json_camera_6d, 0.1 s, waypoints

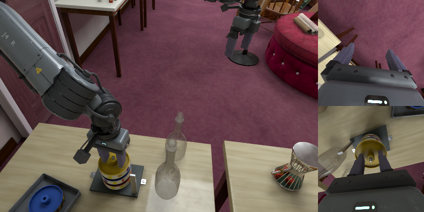R -131 154 582, -3 73 68, -96 -21 19, 41. L 298 -217 765, -3 73 68, 77 -42 48, 94. Base. Camera 627, 3 -73 -68
{"right": {"position": [-0.131, 0.154, 0.582], "rotation": [-0.286, 0.648, -0.706, -0.958, -0.213, 0.192], "gripper": 0.041}, "left": {"position": [0.298, -0.217, 0.765], "rotation": [-0.635, -0.540, 0.553, 0.772, -0.416, 0.480], "gripper": 0.094}, "base": [0.000, 0.000, 0.000]}

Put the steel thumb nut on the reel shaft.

{"right": {"position": [-0.131, 0.148, 0.575], "rotation": [-0.295, 0.644, -0.705, -0.955, -0.224, 0.195], "gripper": 0.045}, "left": {"position": [0.298, -0.217, 0.765], "rotation": [-0.635, -0.540, 0.553, 0.772, -0.416, 0.480], "gripper": 0.094}, "base": [0.000, 0.000, 0.000]}
